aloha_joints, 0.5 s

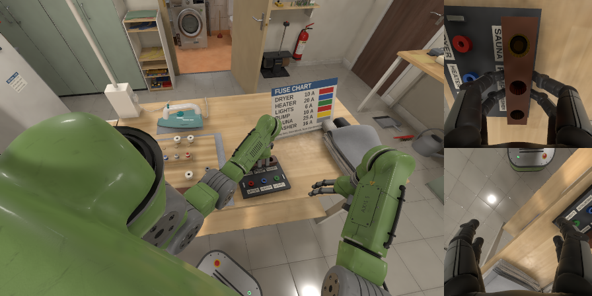R joints -8 -12 82 42 121 146 39, 511 -137 158, 0 0 -100, 0 100 0, 126, tips 18 -74 147, 18 74 147, -18 74 147, -18 -74 147. L joints -2 10 38 53 135 127 7, 569 184 41, 0 0 -100, 64 77 0, 35, tips 19 25 145, 18 -26 145, -18 -26 146, -18 26 146. Torso joints 817. Base. Head 37 53. Camera 93 45 770, 48 37 -80, 60 -80 0
[-0.027, 0.181, 0.671, 0.921, 2.359, 2.213, 0.114, 0.28, 0.019, 0.025, 0.145, 0.018, -0.026, 0.145, -0.018, -0.026, 0.146, -0.018, 0.026, 0.146, -0.139, -0.207, 1.436, 0.726, 2.115, 2.554, 0.683, 1.00, 0.018, -0.074, 0.147, 0.018, 0.074, 0.147, -0.018, 0.074, 0.147, -0.018, -0.074, 0.147, 0.817, 0.000, 0.000, 0.000, 0.648, 0.920]

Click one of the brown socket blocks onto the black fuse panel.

[-0.027, 0.176, 0.678, 0.925, 2.357, 2.220, 0.110, 0.16, 0.018, -0.003, 0.133, 0.018, 0.015, 0.125, -0.018, 0.015, 0.125, -0.018, -0.014, 0.126, -0.139, -0.208, 1.437, 0.726, 2.115, 2.554, 0.682, 1.00, 0.018, -0.074, 0.147, 0.018, 0.074, 0.147, -0.018, 0.074, 0.147, -0.018, -0.074, 0.147, 0.817, 0.000, 0.000, 0.000, 0.647, 0.920]
